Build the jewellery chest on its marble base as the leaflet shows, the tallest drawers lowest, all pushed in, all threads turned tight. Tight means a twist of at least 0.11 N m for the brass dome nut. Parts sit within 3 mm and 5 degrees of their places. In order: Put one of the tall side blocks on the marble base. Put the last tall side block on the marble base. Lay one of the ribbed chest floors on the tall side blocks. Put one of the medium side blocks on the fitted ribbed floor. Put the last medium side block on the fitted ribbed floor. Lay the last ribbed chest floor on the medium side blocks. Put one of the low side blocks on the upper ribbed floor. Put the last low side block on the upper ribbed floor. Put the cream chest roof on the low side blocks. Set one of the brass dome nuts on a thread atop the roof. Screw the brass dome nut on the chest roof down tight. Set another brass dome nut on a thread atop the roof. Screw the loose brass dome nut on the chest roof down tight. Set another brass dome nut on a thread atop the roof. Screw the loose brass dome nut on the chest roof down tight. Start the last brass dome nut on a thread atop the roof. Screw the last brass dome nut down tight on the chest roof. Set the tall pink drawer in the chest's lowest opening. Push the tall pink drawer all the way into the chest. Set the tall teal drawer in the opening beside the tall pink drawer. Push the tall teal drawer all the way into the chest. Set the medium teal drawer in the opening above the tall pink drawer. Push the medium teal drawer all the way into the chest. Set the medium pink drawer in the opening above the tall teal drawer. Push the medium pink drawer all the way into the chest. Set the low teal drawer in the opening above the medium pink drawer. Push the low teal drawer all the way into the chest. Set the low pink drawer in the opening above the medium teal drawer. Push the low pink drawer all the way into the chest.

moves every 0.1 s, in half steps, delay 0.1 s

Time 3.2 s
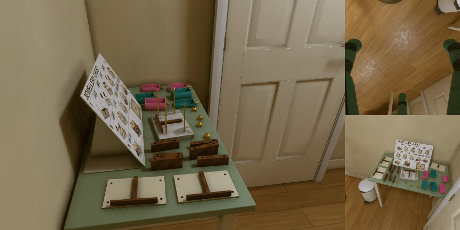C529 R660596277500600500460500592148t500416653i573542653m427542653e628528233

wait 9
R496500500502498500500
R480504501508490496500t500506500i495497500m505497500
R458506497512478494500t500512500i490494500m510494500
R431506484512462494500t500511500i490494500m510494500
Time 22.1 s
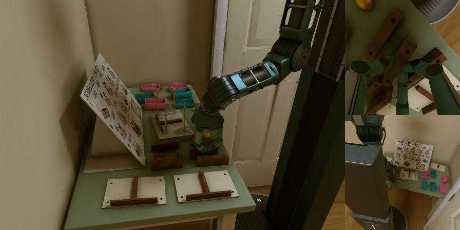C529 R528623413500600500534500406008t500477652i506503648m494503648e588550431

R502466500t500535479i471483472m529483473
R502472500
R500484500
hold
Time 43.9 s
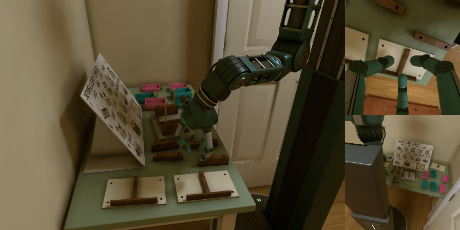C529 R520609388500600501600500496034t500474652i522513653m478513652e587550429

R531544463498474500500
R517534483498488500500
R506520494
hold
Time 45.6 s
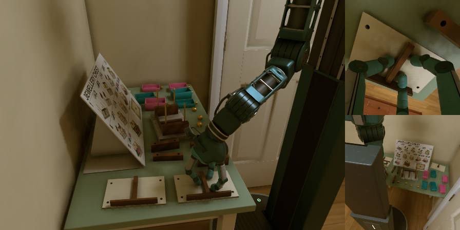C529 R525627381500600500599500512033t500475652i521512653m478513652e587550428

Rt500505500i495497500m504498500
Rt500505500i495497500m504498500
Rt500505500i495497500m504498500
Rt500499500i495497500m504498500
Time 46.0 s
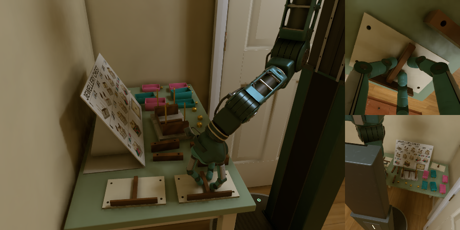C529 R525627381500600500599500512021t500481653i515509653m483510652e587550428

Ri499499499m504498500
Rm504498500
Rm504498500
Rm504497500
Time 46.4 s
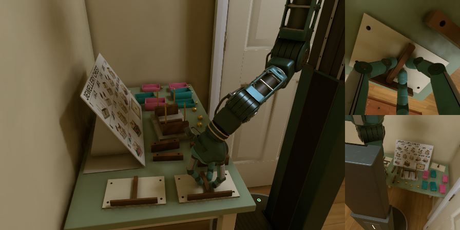C529 R526627381500600500599500512016t500480653i513507652m487507653e587550429

Rm505497500
Rm505497500
R500500500m506497499
Rt500502499m502499499
Rt500515493i485491491m517490488
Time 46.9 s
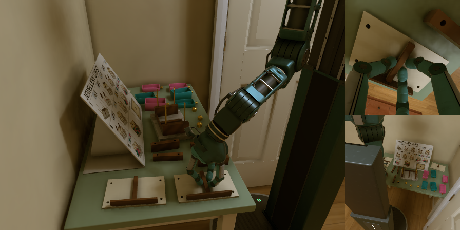C529 R526627381500600500599500512014t500479653i513507652m491505654e587550428

Rt500527485i471483478m530483474
Rt500534478i465480468m537479462
R500496500i471483473m535480464
R500484500t500534478i470483471m534480466
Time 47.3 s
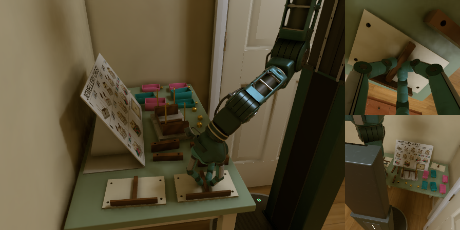C529 R525627381500600500599500512004t500481652i506503648m495503651e587550428

R500470500
R500466500m533480466
R500470500
R500484500
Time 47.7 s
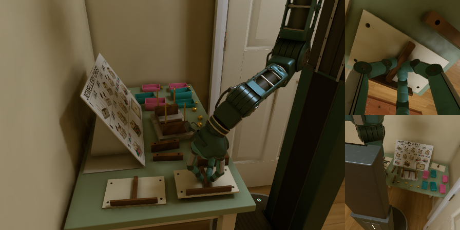C529 R525622381500600500599500512004t500481652i506503648m495503651e588550429

hold
hold
R498474502
R498446506500504500500
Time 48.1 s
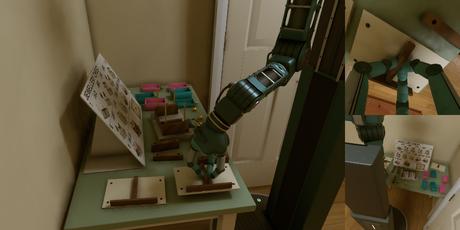C529 R526620381500600500599500512004t500481652i506503648m495503651e588550430

R491422518500512500500
R485412530500520500500m533480467
R474410545500528500500m533480467
R468418561502536500500m532480467
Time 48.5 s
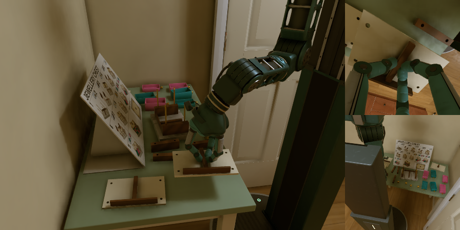C529 R524606385500600500600500504004t500481652i506503648m495503651e589550431

R461432575502544498500m532480467
R459446585500548498500m532480467
R459460595502550500500m532479467
R459470599502552500500m532479467
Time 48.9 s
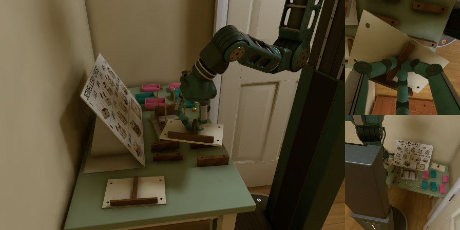C529 R516591400501600499597499474004t500481652i506503648m495503651e587550430

R462480603502554500500m532479467
R464486605502556500500m532479467
R468492607502558500500m532479467
R470494607502558500500t500534477m532479467
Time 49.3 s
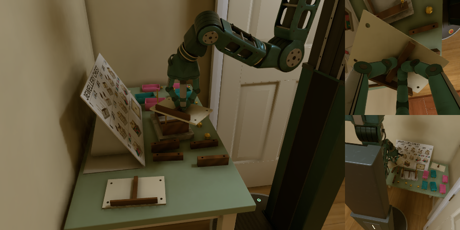C529 R508586421501600499579499439004t500481652i506503648m495503651e581550429

R474494607502556500500m532479468
R474494607502554500500m532479468
R475502601502550500500m532479468
R477514589502542500500m531479468
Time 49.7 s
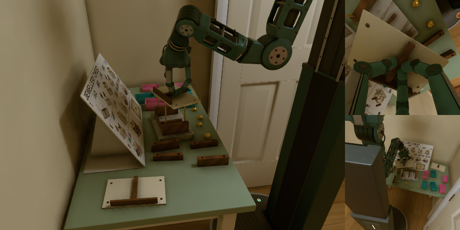C529 R503584444501600499547499412004t500481652i506503648m495503651e573549432

R486524562502528500500m531479468
R493528532502514500500m531479468
R498518510m531479468
Rm531479468
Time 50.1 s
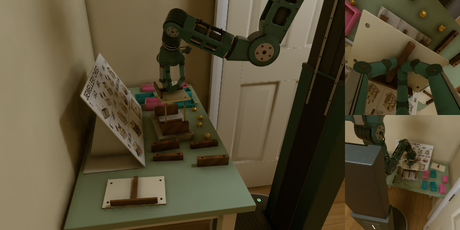C529 R499589458501600499527499404004t500481652i506503648m495503651e567547435

R500500498502500500500t501534477m531479468
Rt501534477m531479468
Rt501534477m531479468
Rt501534477m531478469
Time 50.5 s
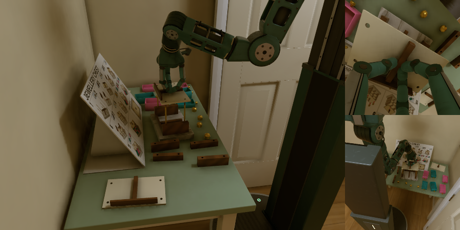C529 R499590458501600500526500404004t500481652i506503648m495503651e567547435

R500502500t501534477m531478469
R500506500t501534477m531478469
R500506500498500500500t501534477m531478469
R500506500t501534477m530478469
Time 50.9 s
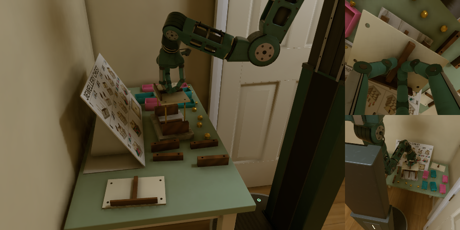C529 R499590458501600500527500404004t500481652i506503648m495503651e567547435

R500508500t501534477m530478469
R500510500t501534477m530478469
R500510500t501534477m530478469
R500510500t501534477m530478469
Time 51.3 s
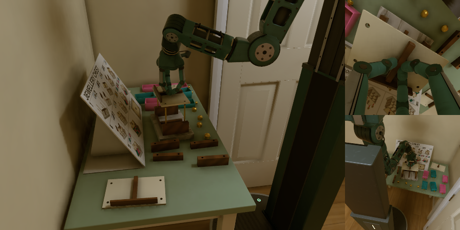C529 R499592458501600499526499404004t500481652i506503648m495503651e568547435

R500510500t501534477m530478469
R500510500t501534477m530478469
R502510500t501534477m530478469
R500508500t501534476m530478469
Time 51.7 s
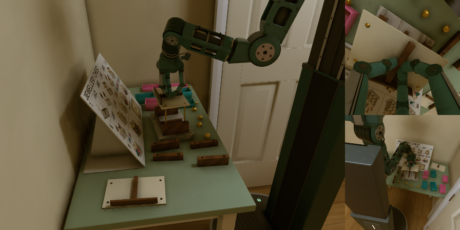C529 R499594458501600499526499404004t500481652i506503648m495503651e568547435

R500510500t501534477m530478469
R500510500t501534477m530478469
Rt501534477m530477469
Rt501534477m530477469
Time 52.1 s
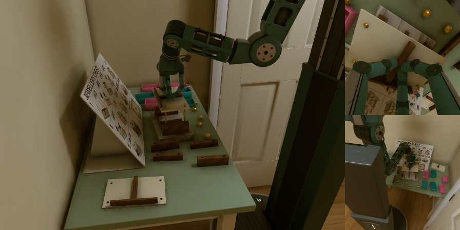C529 R499596458501600500526500404004t500481651i505503648m495503651e568547435

Rt501534477m530477469
Rt501534477m530477469
R500504502498500498500t501534477m530477469
R500502502492500498500t501534477m530477469
R500500504488500496500t501534477m530477469
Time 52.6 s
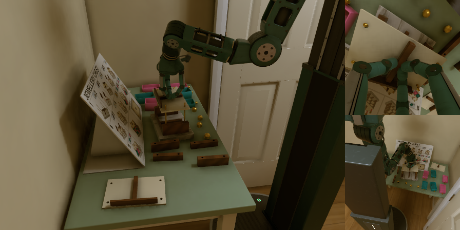C529 R499596458501600499526499404004t500481651i505503648m495503651e568547435

R500498504488500496500t501534477m530477469
R500494504490500498500t501534477m529477469
R502500502494500500500t501534477m529477469
R502506500t501534477m529477469
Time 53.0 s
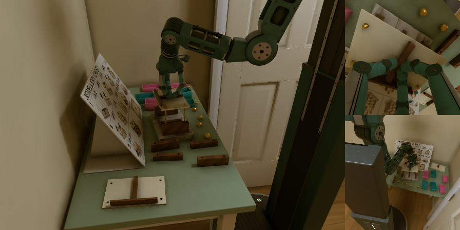C529 R499596459503600491526491404004t500481651i505503648m495503651e567547436

Rt501534477m529477469
Rt501534477m529477469
Rt501534477m529477469
Rt501534477m529477469
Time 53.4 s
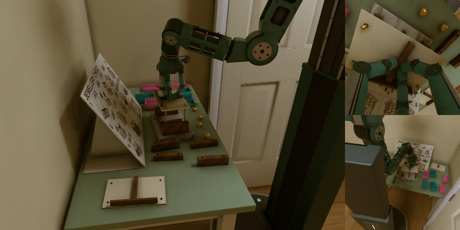C529 R500597458503600491526491404004t500481651i505503648m495503651e567547436

R500504500t501534477m529477469
R500524498502500498500t501534477m529477469
R498546498504500498500t501534477m529476469
R498556500t501534477m529476469
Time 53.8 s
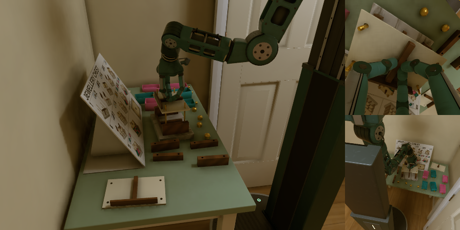C529 R500600458504600492526491404004t500481651i505503648m495503651e567547436

R500556500t501534477m529476469
R500544500t501534477m529476469
R500528500500500500500t501527484i477486480m523481479
R500512500t500510496i491495494m508493494
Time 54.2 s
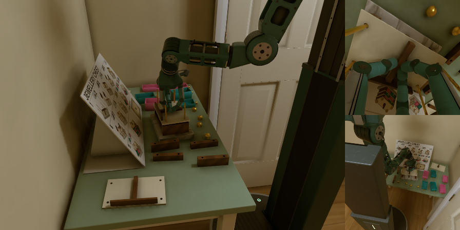C529 R499611458504600493526492404004t500481651i505503648m495503651e567547436

Rt500499500i501500500m499500500
Rt500499500
Rt500499500i501501500m499501500
Rt500499500i502501500
Rt500495500i507504501m495503499
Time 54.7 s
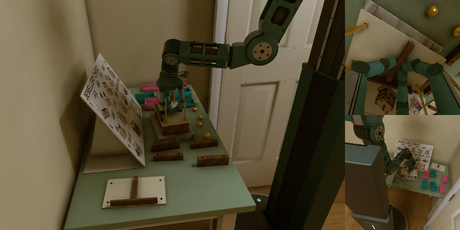C529 R499611458504600493526492404009t500479652i507504649m493504652e567547436

Rt500493500i511506502m488507499
Rt500492501i511507503m485509500
Rt500493502i507504503m491505501
Rt500494502m497502501
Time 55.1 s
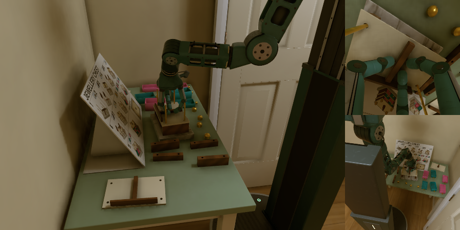C529 R499611458504600493526492404026t500474651i516509650m483510651e567547436

Rt500494502
hold
hold
hold
hold
Rt500495502
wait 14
Rt500496502
hold
hold
R500478500t500495502
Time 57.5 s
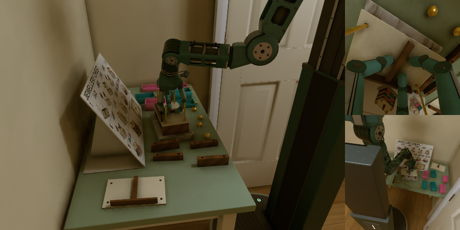C529 R499611458504600493526492404033t500472653i520511652m480512652e567547436

R500450500
R498420500t500502499
R500406500500504500500t500500498i505503500m496503500
R502418492500522502500t500501498m495503500
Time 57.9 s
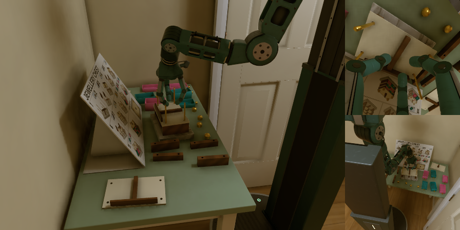C529 R499599458504600493526492404035t500469654i520511652m480512652e567547436

R501444484500540508500t500501499
R489472480499550516500t500503500
R475488477499552522500t500502500
R465496477495550528500
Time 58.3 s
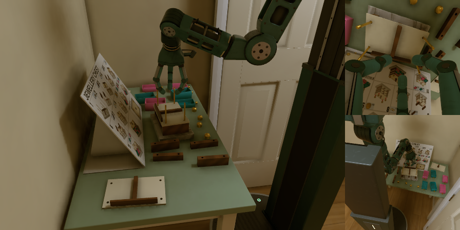C529 R498588455493600493498493400041t500471652i525514652m475514652e565547435

R461498477493550530500
R461500475489550532500
R461500471487548532500
R465500467483546529500
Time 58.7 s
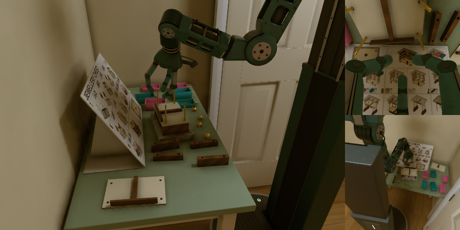C529 R489588450469595494464483408041t500471652i525514652m475514652e564546434

R467500465479548527500
R471502461475548523500
R475504457471548521500
R482506453469548517500
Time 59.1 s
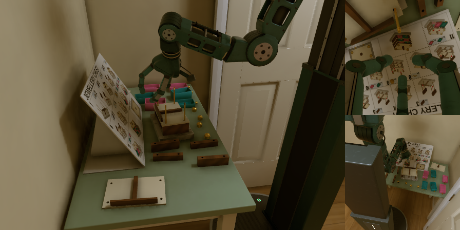C529 R482588442449586495440461430041t500471652i525514652m475514652e564546432

R490510454468548511500
R493512456466548507500
R493514458466548505500
R497516460466548499500
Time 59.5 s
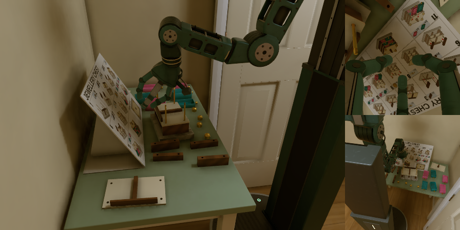C529 R479590432441581495425443466041t500471652i525514652m475514652e565546431

R503520464466548495500
R505520468466550493500
R507520472468550491500
R509520476470548487500
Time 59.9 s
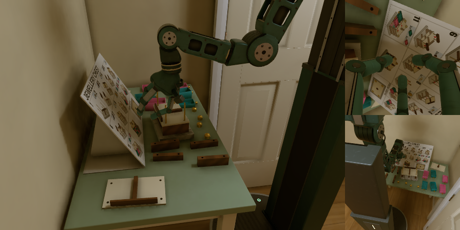C529 R479594424442582497419443510041t500471652i525514652m475514652e564546431

R513522478471548483500
R517522483473550481500
R520522487477550477500
R526522491479548473500
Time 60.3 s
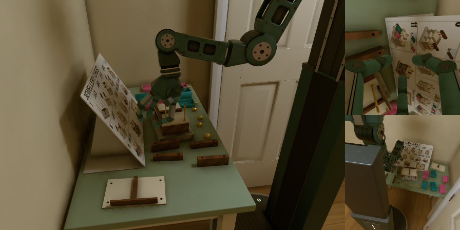C529 R483599420452588499423459549041t500471652i525514652m475514652e563546431

R530522495481546471500
R534522499485546467500
R538524503489546466500
R540524507491546464500
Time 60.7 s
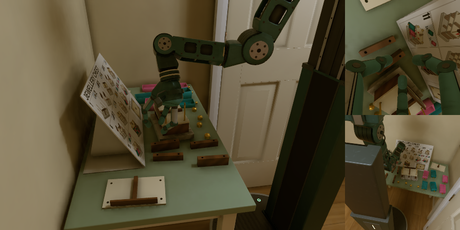C529 R490604419473596501439482577041t500471652i525514652m475514652e561545432

R536526511493544464500
R513532522493544470500
R493538532497542480500
R485536534498530490500
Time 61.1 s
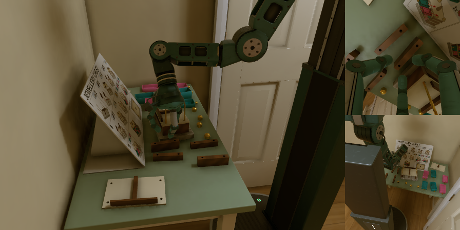C529 R496611422497600500466499594041t500471652i525514652m475514652e557544434

R485530528500516498500
R489516516500506502500
hold
hold
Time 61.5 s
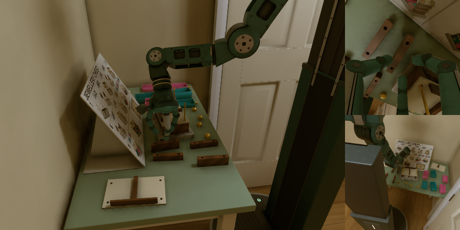C529 R493616427500600500477500597041t500471652i525514652m475514652e553542437

R500498500500500500500
R500504500
R500522500
R500540498
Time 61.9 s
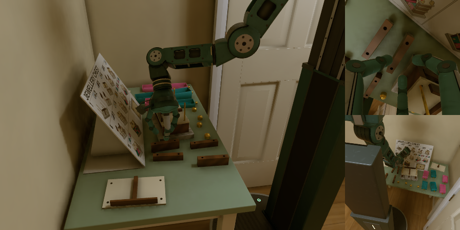C529 R493617427500600500477500597041t500471652i525514652m475514652e553542437

R500546498
R500540500
R500522502
R500508502
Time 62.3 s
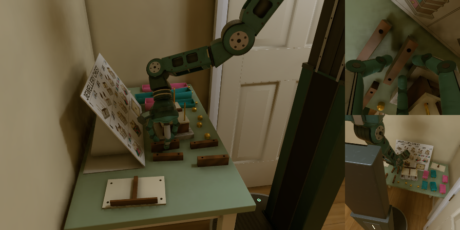C529 R493625427500600500477500597041t500471652i525514652m475514652e549540437

R500500500
Rt500502500i498499500m502499500
Rt500505500i496498500m504498500
Ri496498500
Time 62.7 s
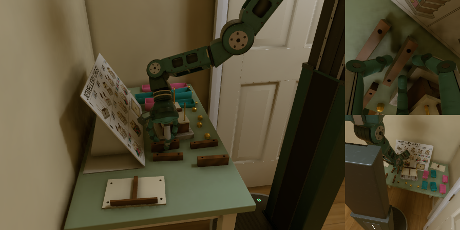C529 R493625427500600500477500597039t500472652i524514652m476514652e549539437

Rt500505500i496498500m504498500
Rt500505500i496497500m504498500
Rt500505500i496498500m504498500
Rt500505500i496497500m504498500
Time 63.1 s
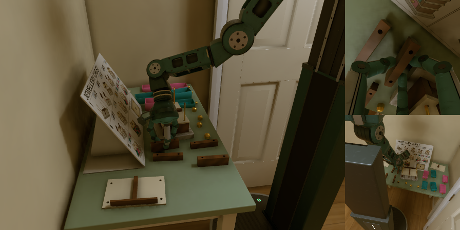C529 R493625427500600500477500597027t500479652i519511653m480511652e549539437

Rt500500501i495497500m504498500
Rt500499500i500500499m504497500
Ri501500499m505497500
Rm505497500
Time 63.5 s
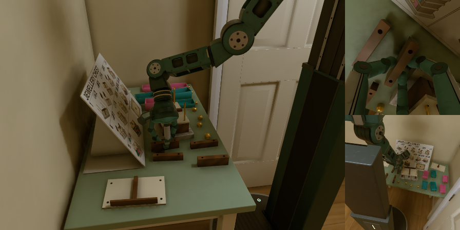C529 R493626427500600500477500597023t500478653i516509652m484509653e549539437

Rt500503499i499500500m501499499
Rt500516493i484491492m515491490
Rt500528485i470483479m529483477
R500498500t500535477i464479468m536479466
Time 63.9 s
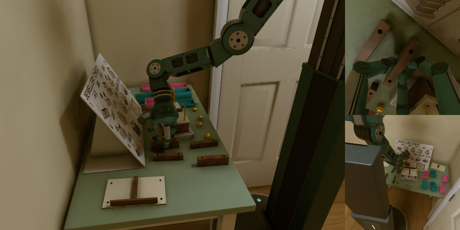C529 R493626427500600500477500597015t500479653i512507650m489506651e549539437

R500484500t500537476i471483475m531482472
R500470500t500537477i477486481m525484477
R500466500t500538476i479486482m524484478
R500472500i479486482m524484478
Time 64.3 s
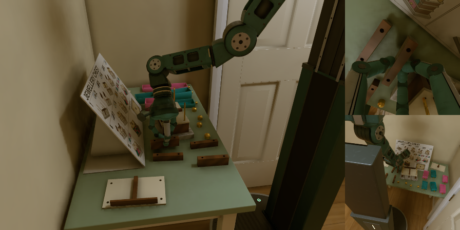C529 R493621427500600500477500597007t500477653i506503647m495503648e551540437

R502484500i479485482m523483478
Ri480485482m523482478
Ri480484482m522482478
Rt500538475i481484482m522481478
Ri481483483m522481479
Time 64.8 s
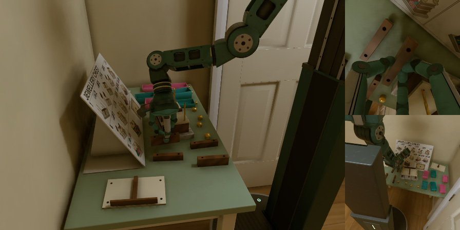C529 R494619427500600500477500597007t500477653i506503647m495503648e552541437

Ri481483483m521480479
R500486500i482483483m521480479
R500464500500498500500t500539474i482483483m520480479
R496438502502496504500i483483483m520480479
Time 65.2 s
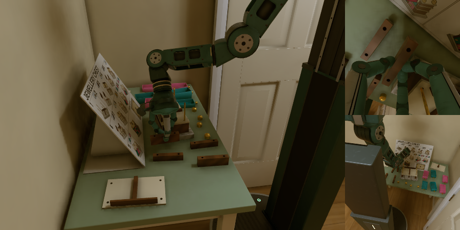C529 R493616427500600500476500597007t500477653i506503647m495503648e553541437

R488416504502492510500i483482484m520479479
R472410507503488522500i484482485m519479480
R450416512507484538500i484482485m519479480
R439424516510480546500t500539473i485482485m518479480
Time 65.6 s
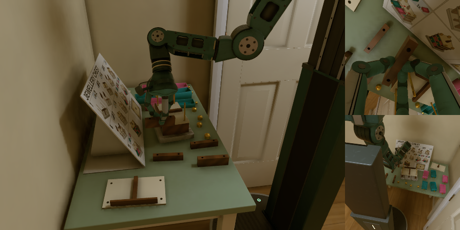C529 R489599428487599502470494595007t500477653i506503647m495503648e556543436

R441428518512476548500i485482485m518478480
R447428520516474549500i486482486m517478481
R453426522520474549500i487482486m517478481
R461428523524474545500i487482486m517478481
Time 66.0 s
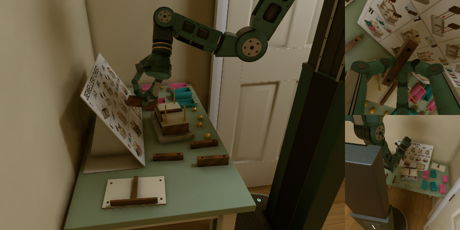C529 R475583432452588506460472587007t500477653i506503647m495503648e559544436

R469430525527472541500t500540473i488482487m516478482
R475430527531472539500i488481488m516477482
R481434531537472533500i489481488m515477482
R485440536541472527500t500540472i489481488m515477482
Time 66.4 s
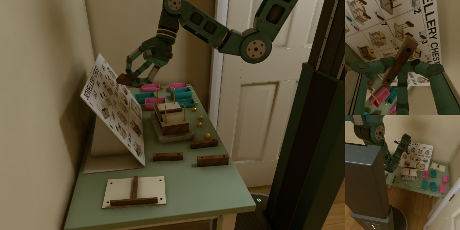C529 R468567438427567510456442569007t500477653i506503647m495503648e562545436

R491446538543472521500i490481488m514477483
R497454542547472516500i490481489m514477483
R499460544550472510500i491481489m514477483
R498466546550474504500i491480489m514477483
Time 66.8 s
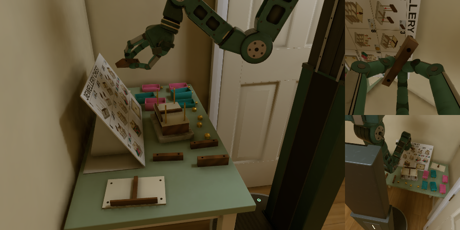C529 R467556447416552513455418536007t500477653i506503647m495503648e563546437

R496472548552474500500i492480489m514477483
R496476550552474496500t500540471i492480489m514477483
R498482550550476492500i492480489m514477483
R502488548550476488500i492480489m514477484
